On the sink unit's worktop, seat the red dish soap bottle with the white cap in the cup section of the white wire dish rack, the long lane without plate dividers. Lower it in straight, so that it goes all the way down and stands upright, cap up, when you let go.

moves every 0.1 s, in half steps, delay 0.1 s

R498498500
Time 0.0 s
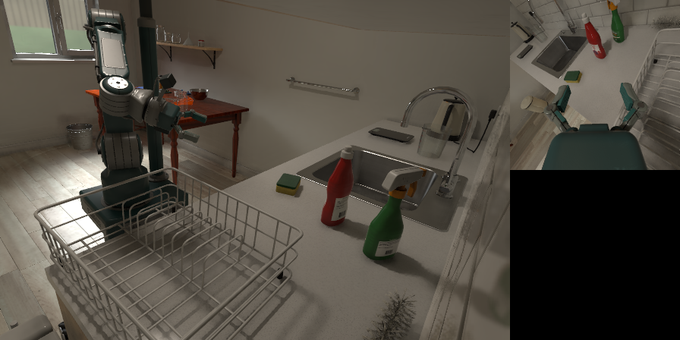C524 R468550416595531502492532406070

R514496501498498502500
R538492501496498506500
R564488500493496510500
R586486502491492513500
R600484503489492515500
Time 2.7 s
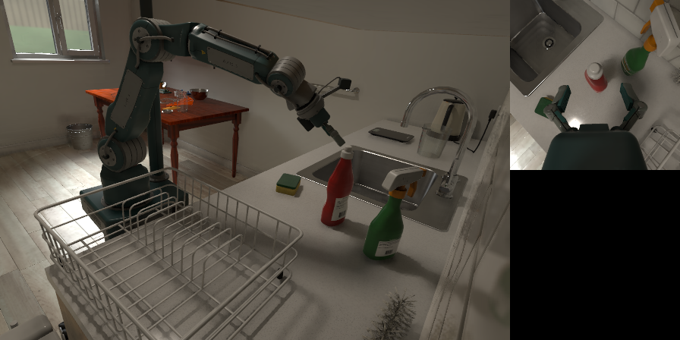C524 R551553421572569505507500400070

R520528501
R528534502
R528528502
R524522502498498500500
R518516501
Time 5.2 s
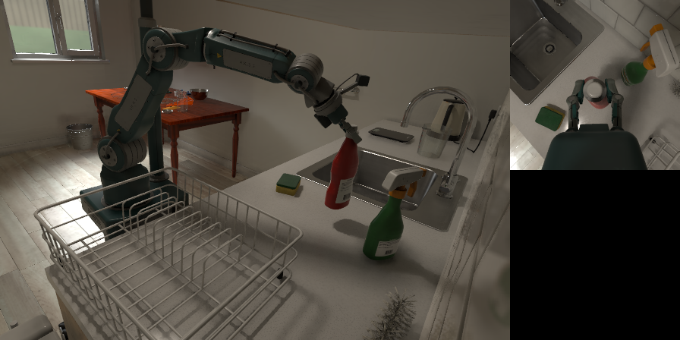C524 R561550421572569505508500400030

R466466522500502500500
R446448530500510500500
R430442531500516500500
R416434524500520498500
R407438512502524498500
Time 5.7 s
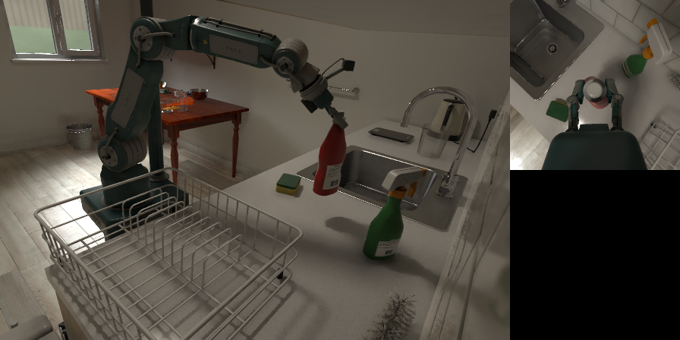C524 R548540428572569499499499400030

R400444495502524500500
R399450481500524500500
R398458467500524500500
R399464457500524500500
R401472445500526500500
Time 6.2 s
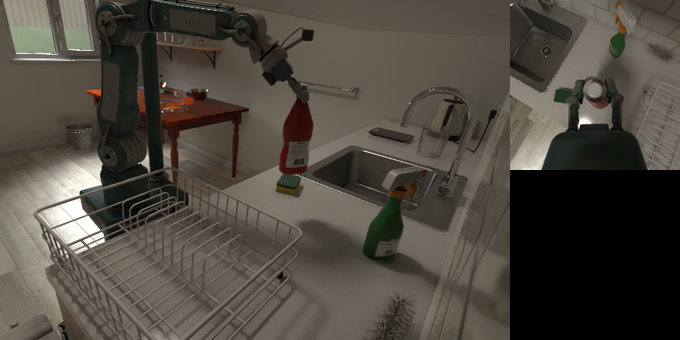C524 R522527423571569483477500403030

R406478437500526500500
R408484432500524500500
R411486428500524500500
R413490424500526500500
R415494422500526500500
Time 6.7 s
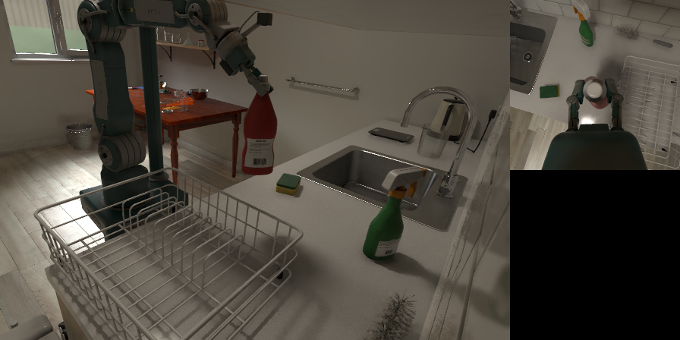C524 R498523405565569468455500410030

R417496420500526500500
R417494418500524500500
R417496418500524500500
R419496418500526500500
R419496418500526500500
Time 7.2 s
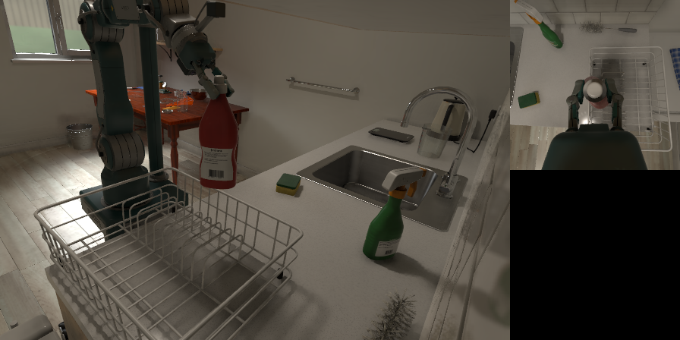C524 R476523384556569454436501423030

R417496418500526500500
R417496416500526500500
R419496418500524500500
R423498423500524500500
R431502431500522500500
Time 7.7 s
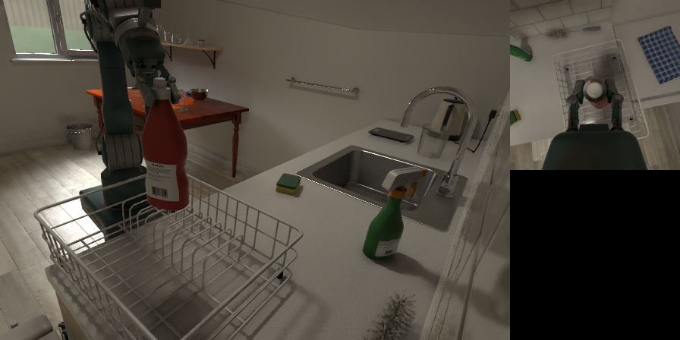C524 R456523362544569443420501439030

R446510446500514500500
R462512463
R481508483
hold
hold
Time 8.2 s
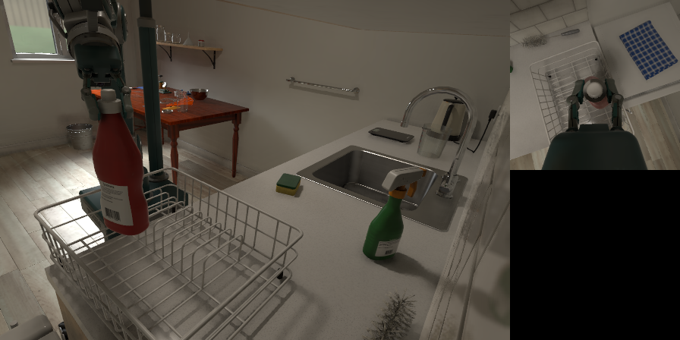C524 R446527351539569439416501446030

hold
hold
R494516502
R492540501
R494560502
R496568502
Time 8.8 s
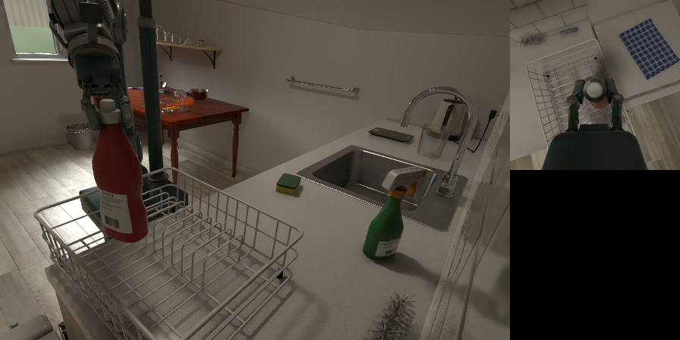C524 R445533351539569439416501446030

R496570502
R498566504
R498554504
R498542504
R498530502
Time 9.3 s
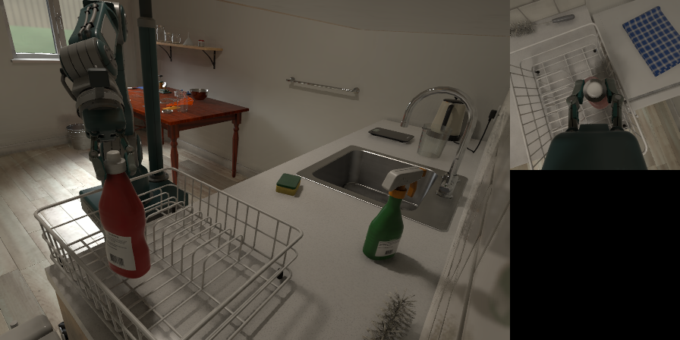C524 R445552351539569439416501446030

R498522502
R496514502
R496510504
hold
hold
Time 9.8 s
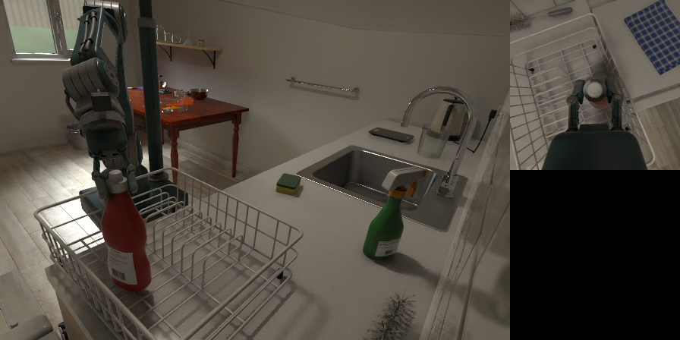C524 R445557351539569439416501446030

hold
R500502500500500502540
hold
R498500500502500500500
hold
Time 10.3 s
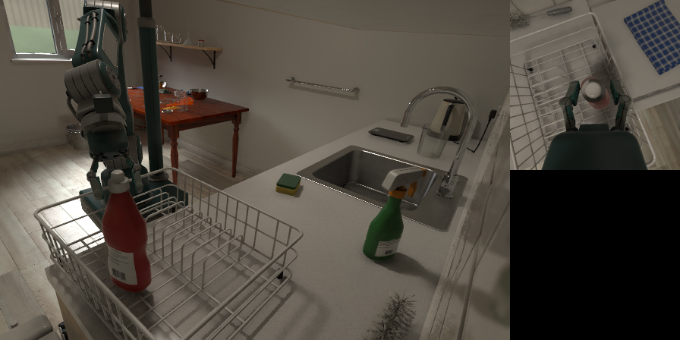C524 R445558351539569439416500446062

hold
hold
R498494504
R491484511
R484472523
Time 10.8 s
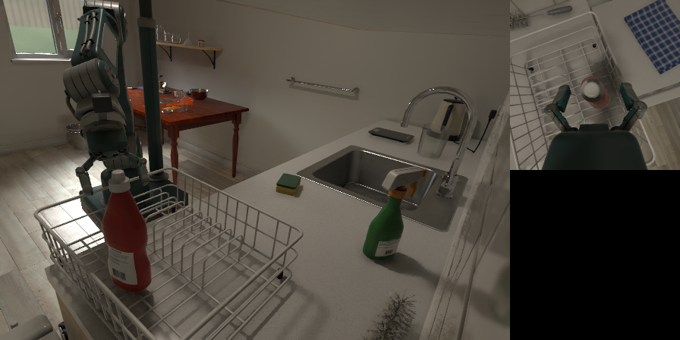C524 R444557352539569439416500446070

R477458537
R471448546
R467442550
R469442550500500500500
R473452542
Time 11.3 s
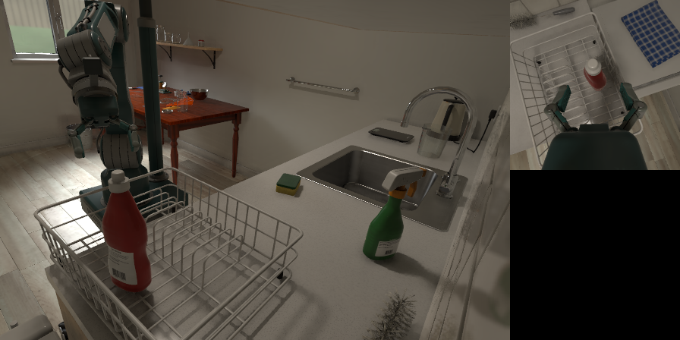C524 R437545362539569439416500446070

R480464531
R489480515
hold
hold
hold
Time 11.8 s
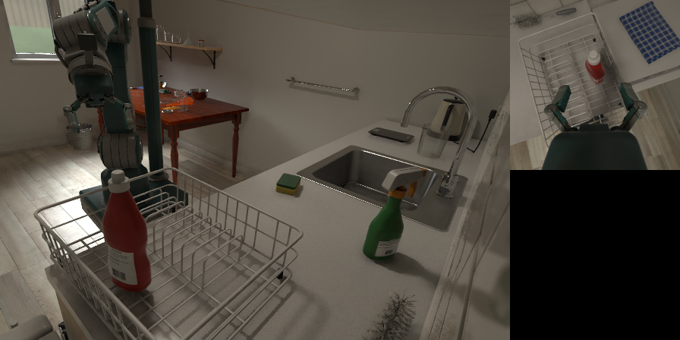C524 R434539368539569439416500446070

R498498500
hold
hold
hold
hold
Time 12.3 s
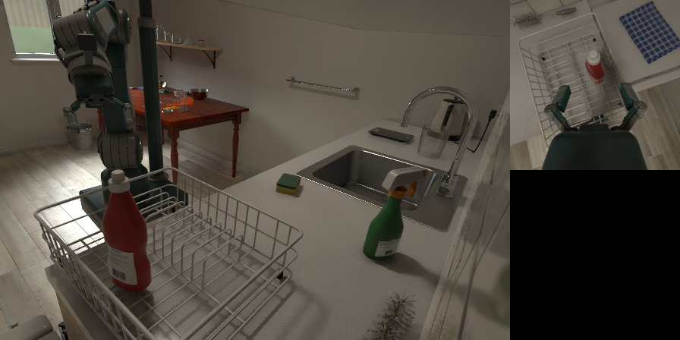C524 R434539368539569439416500446070

done
